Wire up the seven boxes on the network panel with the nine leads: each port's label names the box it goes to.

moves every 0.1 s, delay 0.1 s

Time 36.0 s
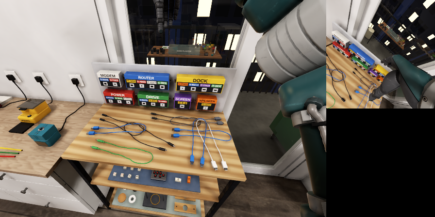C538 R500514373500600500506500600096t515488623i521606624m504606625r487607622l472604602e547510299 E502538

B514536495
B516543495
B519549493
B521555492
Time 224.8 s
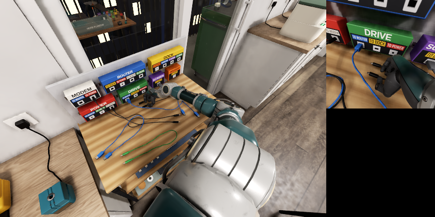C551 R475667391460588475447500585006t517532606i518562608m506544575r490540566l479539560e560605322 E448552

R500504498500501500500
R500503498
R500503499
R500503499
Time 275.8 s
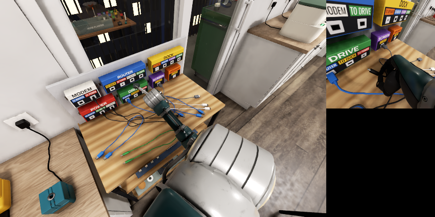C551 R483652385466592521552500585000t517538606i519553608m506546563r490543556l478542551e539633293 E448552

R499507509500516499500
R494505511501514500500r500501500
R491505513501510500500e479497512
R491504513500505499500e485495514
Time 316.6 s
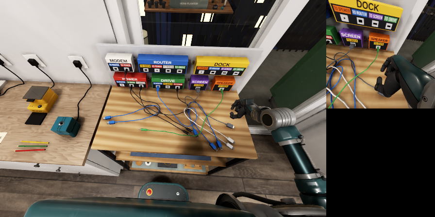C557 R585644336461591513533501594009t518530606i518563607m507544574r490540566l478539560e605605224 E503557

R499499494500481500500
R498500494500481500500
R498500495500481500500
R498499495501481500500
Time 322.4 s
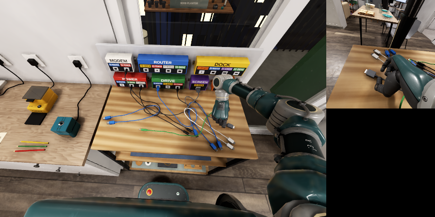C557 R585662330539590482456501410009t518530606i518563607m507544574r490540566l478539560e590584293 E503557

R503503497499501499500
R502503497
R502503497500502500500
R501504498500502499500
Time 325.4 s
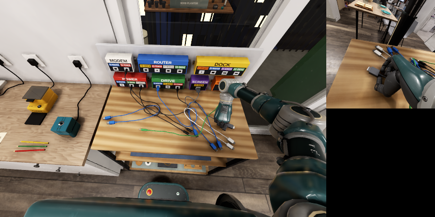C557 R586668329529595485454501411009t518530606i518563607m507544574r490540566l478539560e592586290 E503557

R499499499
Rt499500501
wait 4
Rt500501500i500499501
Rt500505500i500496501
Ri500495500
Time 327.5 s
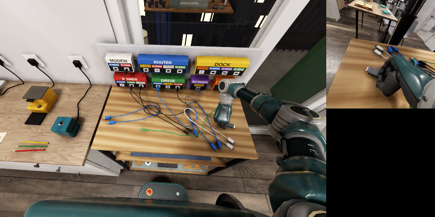C557 R586668329529595486453501411000t518537605i519552607m507544569r490540562l479540556e592587290 E503557

Rt502515492m500500497r500500497l501501498
R499501498
Rm500500497r500501497l500500498
hold
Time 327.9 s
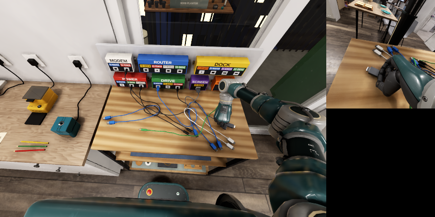C557 R586668329529595486453501412000t518537606i519552607m507544567r490540559l479540554e592587290 E503557

Rm500500497l500500498
hold
Rm500501498r499501499l500501499
hold
R500500498
R500493499499502500500r500502499l500501499
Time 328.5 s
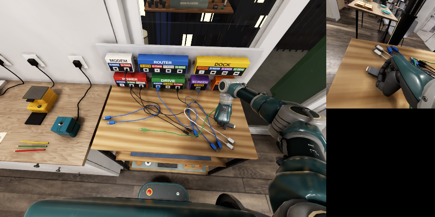C557 R586668329529595486453501412000t518537606i519552607m507545563r490542557l478541551e592587290 E503557

R499484499499504500500
R499480500500508500500t501512493i502489493
R499483500501513500500t500507496i501493496
R499486500500517500500t500507497i501493497
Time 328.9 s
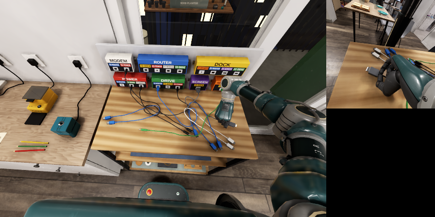C557 R586662329528595483446501416000t518538606i519552607m507545562r490543556l478542550e595584288 E503557

R499489500500519500500
R500490500500519499500
R500490500500519500500
R499490500500519500500
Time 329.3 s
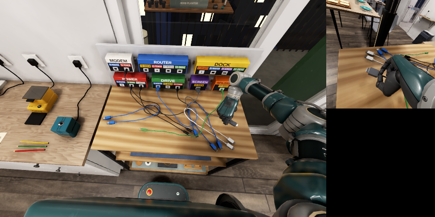C557 R586658329522594476424501435000t518537606i519552608m507545562r490543556l478542550e598583285 E503557

R500491500500519500500
R499491500500519500500
R499491500501520500500e511494490
R499491500501519500500
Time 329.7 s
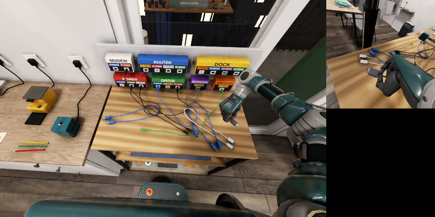C557 R586654330514594470409501459000t518537607i519552608m507545562r490543556l478542550e602582281 E503557

R500490500500519499500t501509496i502492495
R499491499500519499500t501508496
R499491500500519500500
R500491500501519500500
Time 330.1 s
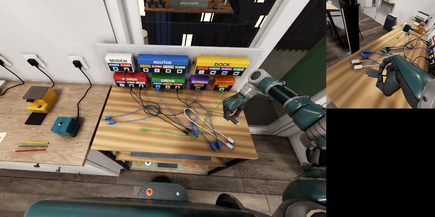C557 R586651330507595468401502484000t517537607i523552608m507545562r490543556l478542550e606580277 E503557

R500491500501520500500
R499490500500520500500
R499491500500519500500
R499491500501519500500
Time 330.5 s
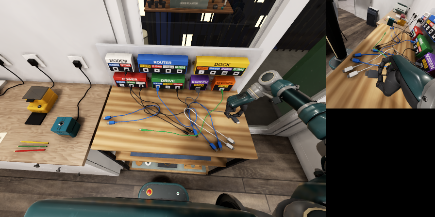C557 R585647331496595468401502517000t517537607i523552608m507545562r490543556l478542550e612578267 E503557

R499491500500519500500
R499491500500519499500
R499491500500519499500e510488483
R499491500501519500500
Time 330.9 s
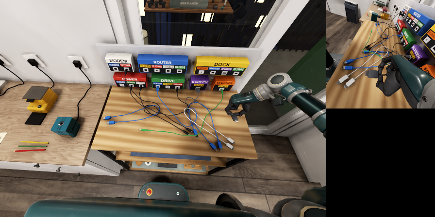C557 R585643331489595470409503541000t517537607i523552608m507545562r490543556l478542550e615576261 E503557

R499491500501519500500
R499491500500519500500
R499491500500519499500
R498491501500519499500
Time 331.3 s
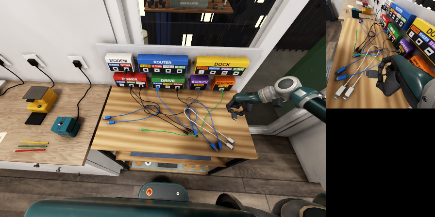C557 R585639332481595476427503568000t517537607i523552608m507545562r490543556l478542550e620569251 E503557

R498491501501520500500
R498491501501520500500
R498491500500519499500
R498492501500519499500
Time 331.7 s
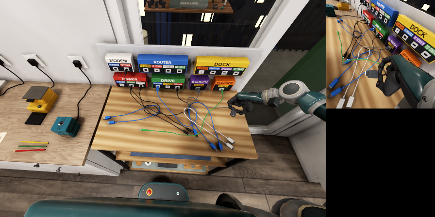C557 R584635333475595483450502587000t517538607i523552608m507545562r490543556l478542550e622564244 E503557

R498492501500519499500
R498492501500519500500
R497491502500520500500
R497491502500520499500
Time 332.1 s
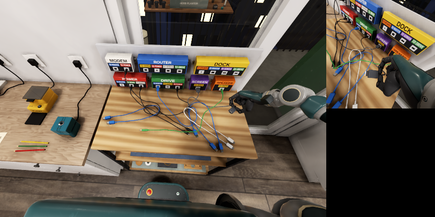C557 R584632335472595491477503597000t517538607i523552608m507545562r490543556l478542550e623560240 E503557

R497492502500519499500
R497493502500520499500
R497493502500520499500
R497493503500520500500
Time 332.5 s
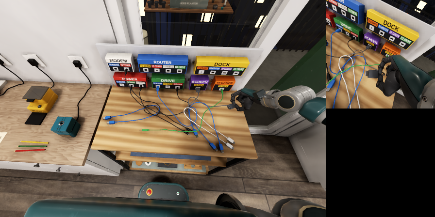C557 R583629336471596499506503600000t517538607i523552608m507545562r490543556l478542550e623559238 E503557

R497493503500520500500
R497493504500519499500
R497493504500519499500
R496494505500520499500
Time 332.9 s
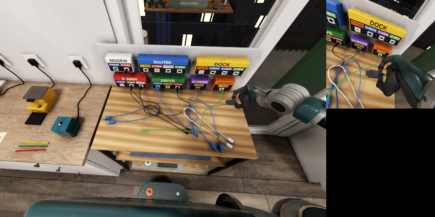C557 R582626339473596507534502594000t517538607i523552608m507545562r490543556l478542550e623560240 E503557

R496494505500520499500
R496495505500519500500
R496495505500519500500
R496496506500520499500e496508519
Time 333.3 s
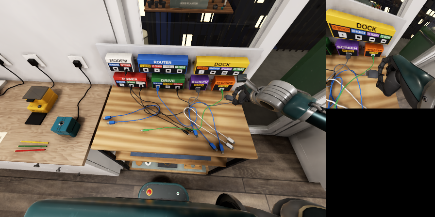C557 R581624341476596515560502580000t517538607i523552608m507545562r490543556l478542550e622564246 E503557

R496496506500520499500
R496497506499519499500
R496498506499519499500
R497498507500519499500
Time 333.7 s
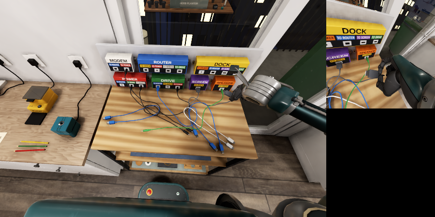C557 R581623344482596520579502562000t517538607i523552608m507545562r490543556l478542550e620567253 E503557

R497499507500519499500
R497499507500519500500
R497499507500519500500
R497499507499519499500
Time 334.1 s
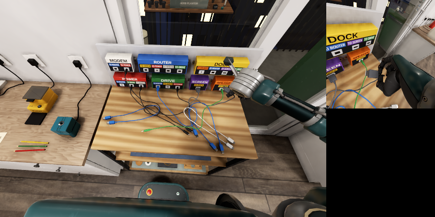C557 R580623348489596525594502533000t517538607i523552608m507545562r490543556l478542550e614575266 E503557

R497500507499519499500
R497500507500519499500
R497500508500518499500
R497501511500516499500e484506521
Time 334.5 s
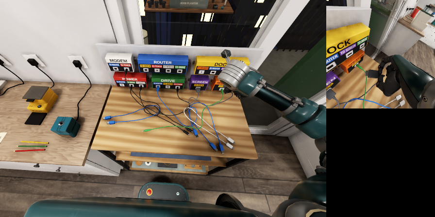C557 R580623351497596526600501508000t517538607i523552608m507545562r490543556l478542550e609578273 E503557

R498501513500512500500e486503518
R499501515500507500500e488501515
R499501515
R499501513
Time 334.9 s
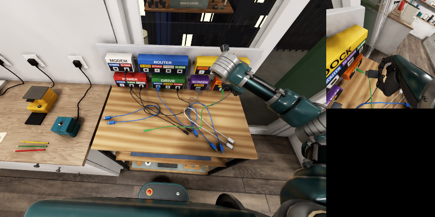C557 R580624357502597526599501490000t517538607i523552608m507545562r490543556l478542550e603580281 E503557

R500500508
R500499504
R499499501
hold
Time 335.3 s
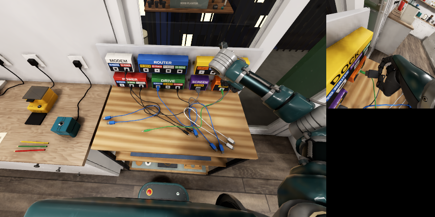C557 R580624362502597526599501490000t517538607i523552608m507545562r490543556l478542550e601580284 E503557

hold
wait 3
R499500503501504501500
R499501507502508502500
R499501508502511503500
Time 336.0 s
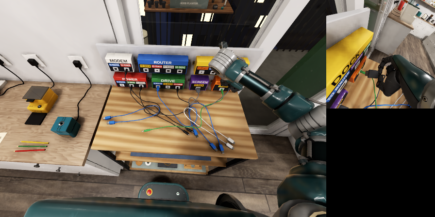C557 R580624363502596527599502486000t517538607i523552608m507545562r490543556l478542550e599581286 E503557

R500501506503513503500
R500500505503512503500
R499500504503510502500
R499500503502506501500
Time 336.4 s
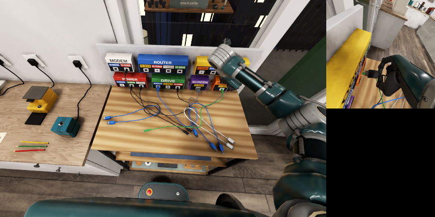C557 R581625366502595530595507471000t517538607i523552608m507545562r490543556l478542550e596583288 E503557

R499500503501503500500
hold
R499499501500500500500
hold
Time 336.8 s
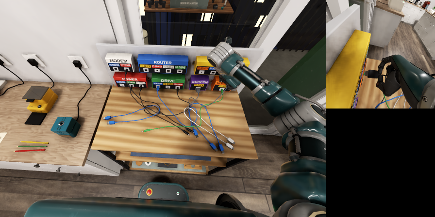C557 R581625367503595531593508465000t517538607i523552608m507545562r490543556l478542550e595583289 E503557

hold
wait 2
R500499500
R500499502
R499499503
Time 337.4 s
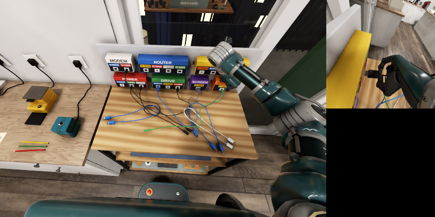C557 R581625368503595531593509465000t517538607i523552608m507545562r490543556l478542550e594583290 E503557

R499499502
R499499502
R499499502
R499499503
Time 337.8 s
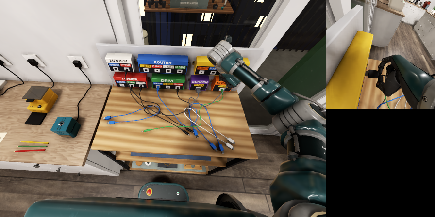C557 R581625369503595531593509465000t516538606i523552608m507545562r490543556l478542550e594583291 E503557

R499499503t502509495i497492495
Rt503511494i498491494
R499499499t503513493i497489493
R498499499t503513492i498488492
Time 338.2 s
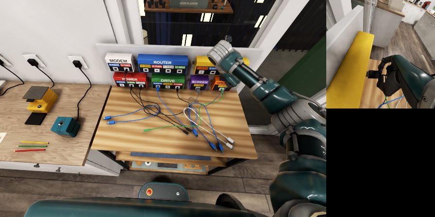C557 R581625370503595531593509465000t515538606i521552608m507545562r490543556l478542550e593583291 E503557

Ri502487491
hold
hold
hold
R498498497t504512494i502489493
